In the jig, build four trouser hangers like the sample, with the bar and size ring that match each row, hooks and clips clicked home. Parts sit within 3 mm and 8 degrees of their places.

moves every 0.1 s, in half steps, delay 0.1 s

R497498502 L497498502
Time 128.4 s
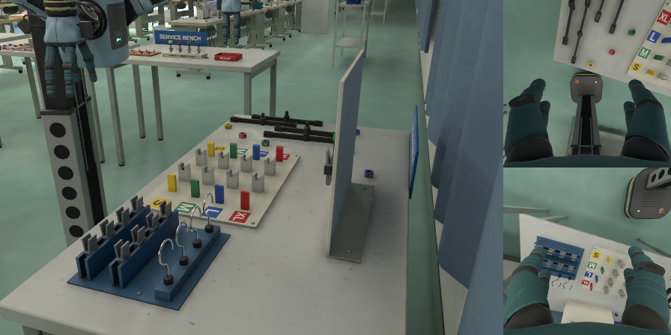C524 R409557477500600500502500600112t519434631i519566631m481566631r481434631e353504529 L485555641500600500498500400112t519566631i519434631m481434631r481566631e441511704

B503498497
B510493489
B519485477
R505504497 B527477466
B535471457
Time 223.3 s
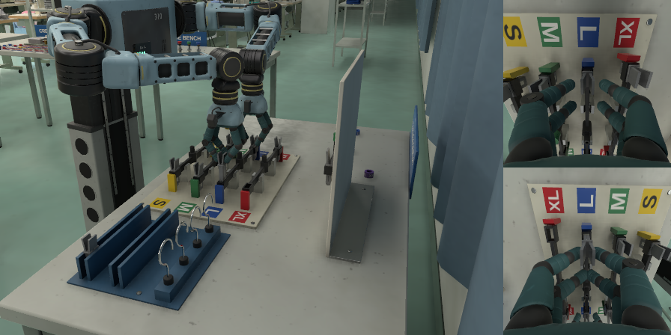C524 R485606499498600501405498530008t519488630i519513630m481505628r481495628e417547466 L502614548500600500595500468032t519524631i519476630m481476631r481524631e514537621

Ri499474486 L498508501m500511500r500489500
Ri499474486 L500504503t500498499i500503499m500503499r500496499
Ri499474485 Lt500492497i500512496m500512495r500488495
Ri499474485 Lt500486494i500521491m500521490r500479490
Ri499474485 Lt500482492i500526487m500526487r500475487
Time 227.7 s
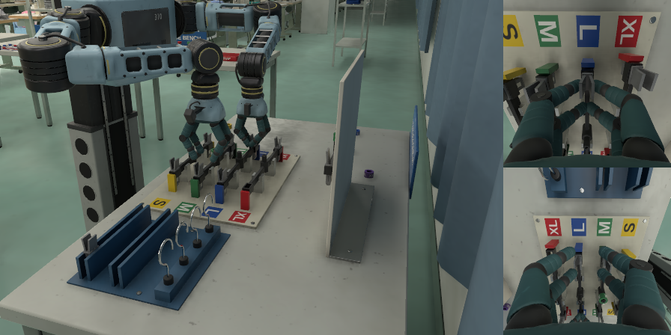C524 R474599484499600501405499530032t519476631i519524631m481524631r481477631e403544461 L502615548500600500595500468008t519512629i519488630m481495628r481505628e514537620

R417502397 L500490503
R416504396 Li500531481m500525483
R416504396497500500500 Lt500480490r500475483
R416504396 L500498503
R416506396
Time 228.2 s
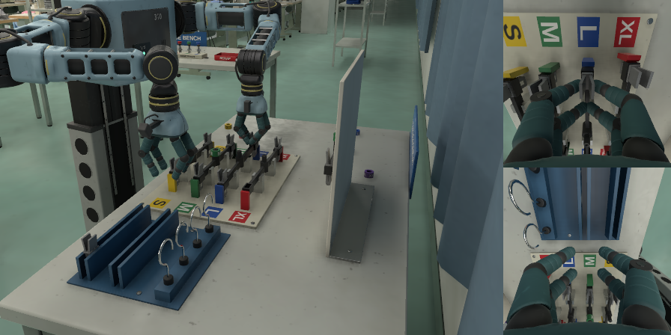C524 R456600461500600501405499531032t519476631i519524631m481524631r481476631e381541460 L502614548500600500595500468008t519512629i519488630m481495628r481505628e514536621

R416504396 Lt500481491i500530482m500524484r500475484
R416504396
R416504396497502500500
R419508400 Li500529483r500476484
R425514409 Lt500482491m500523485
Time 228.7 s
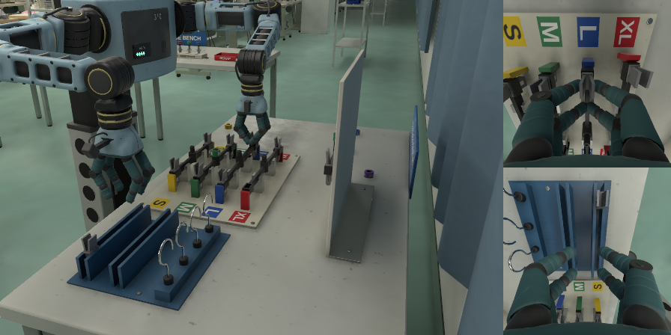C524 R438601438500600500405500531032t519476631i519524631m481524631r481476631e366539464 L502613548500600500595500468008t519512629i519488630m481495628r481505628e514536621

R441526427
R462538453 Lr500477485
R479538478
R493528493
R497516500
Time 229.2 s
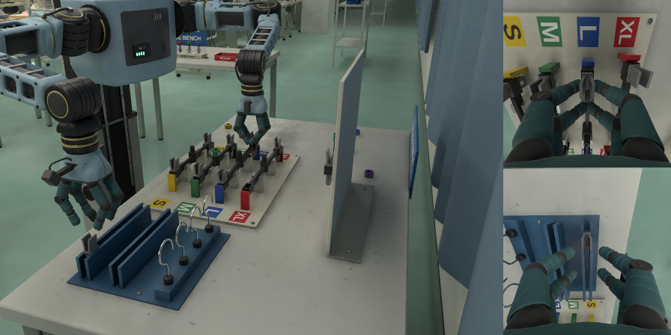C524 R428608426500600500405500532032t519476631i519524631m481524631r481476631e363538465 L502614548500600500595500468008t519512629i519488630m481495628r481505628e514536621

hold
hold
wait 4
R501496504
hold
hold
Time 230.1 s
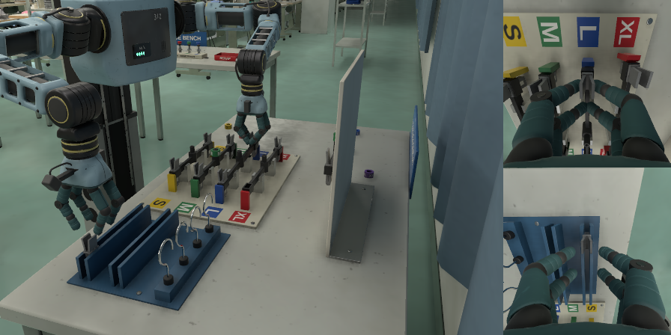C524 R428609426500600500405500532032t519476631i519524631m481524631r481476631e363539465 L502614548500600500595500468008t519512629i519488630m481495628r481505628e514536621

hold
R500516503
R501532504502502499500
R501538504
R500532503
R500526503
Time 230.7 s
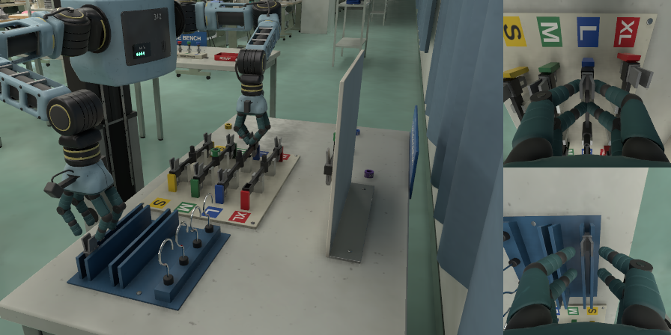C524 R428613426500600500405500532032t519476631i519524631m481524631r481476631e364539464 L502614548500600500595500468008t519512629i519488630m481495628r481505628e514536621

R498520504t500506500i500494500m500494500r500505500
R498514504t500504500i500497500m500497500r500502500
R498510504t500508498i500488497m500488497r500512497
R500504503t500506500i500495500m500495500r500504500
Ri500496500r500503500
